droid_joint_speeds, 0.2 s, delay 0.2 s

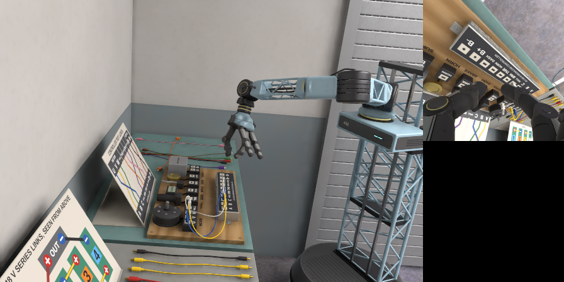R joints -37 78 -80 110 -76 -85 -3, 748 -81 1006, 31 25 -92, -34 93 14, 23, tips 0 -24 176, 30 125 157, 0 22 178, -30 122 159. Torso joints 625. Base. Camera 1528 1372 1612, -40 -86 -32, -92 39 8

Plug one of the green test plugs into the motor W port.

[0.25, 0.06, -0.06, -0.08, -0.25, -0.02, 0.19, 0.85, 0.000, 0.000, 0.000, 0.000, 0.000, 0.000, 0.000, 0.000, 0.000, 0.000, 0.000, 0.000, -0.005, 0.000, 0.000, 0.00]
